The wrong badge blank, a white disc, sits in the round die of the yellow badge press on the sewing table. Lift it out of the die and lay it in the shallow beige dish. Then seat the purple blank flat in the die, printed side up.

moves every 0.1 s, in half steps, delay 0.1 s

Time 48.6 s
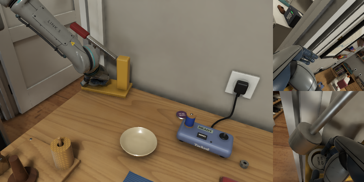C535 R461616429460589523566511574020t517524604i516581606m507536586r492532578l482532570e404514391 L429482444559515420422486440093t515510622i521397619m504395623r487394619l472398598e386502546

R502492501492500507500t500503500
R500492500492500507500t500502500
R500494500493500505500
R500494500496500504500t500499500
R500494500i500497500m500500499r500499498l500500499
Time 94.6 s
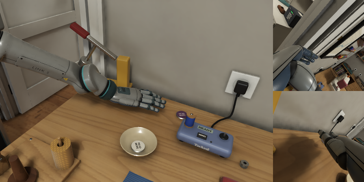C535 R507618387526596510596473510026t556604575i527640592m504650597r482641593l461620582e400535355 L429482444559515420422486440093t515510622i521397619m504395623r487394619l472398598e386502546

L500504500
Re499502497 L500506500e500508500
L500508500e500510500
L500508500e500510500
L500508500e500508500
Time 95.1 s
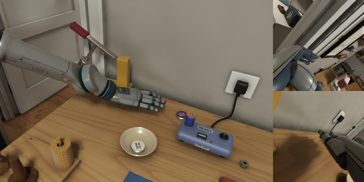C535 R507617387526596510596473510026t556604575i527640592m504650597r482641593l461620582e400535355 L429484444559515420422486440093t515510622i521397619m504395623r487394619l472398598e386504546

Re500500500 L500510500e500512500
L500512500e500514500
L500514500e500514500
Re500500500 L500516500e500514500
Re500500500 L500516500e500516500
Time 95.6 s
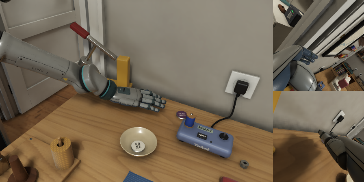C535 R507618387526596510596473510026t556604575i527640592m504650597r482641593l461620582e400536355 L429487444559515420422486440093t515510622i521397619m504395623r487394619l472398598e386507546

R500498500e499500502 L500518500e500518500
Re499500502 L500520500e500520500
Re498500504 L500520500e500520500
Re498500504 L500520500e500520500
Re498500504 L500522500e500522500
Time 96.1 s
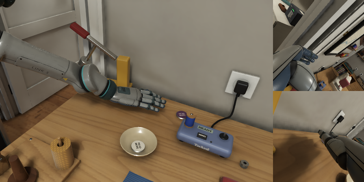C535 R507618387526596510596473511026t556604575i527640592m504650597r482641593l461620582e400536355 L429493444559515420422486440093t515510622i521397619m504395623r487394619l472398598e386513546

Re499498506 L500522500e500524500
Re498498508 L500522500e500524500
Re498498508 L500524500e500524500
Re497498510 L500524500e500524500
Re498496513 L500526500e500526500
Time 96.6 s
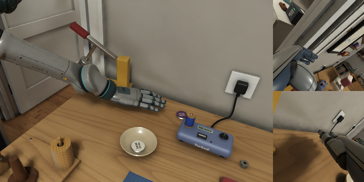C535 R507617387526596510596473511026t556604575i527640592m504650597r482641593l461620582e399536357 L429499444559515420422486440093t515510622i521397619m504395623r487394619l472398598e386519546

Re499496515 L500526500e500526500
Re497494519 L500526500e500526500
Re499492524 L500526500e500526500
R498504504e501486543 L500526500e500526500
R499502502e502480568 L500524500e500526500
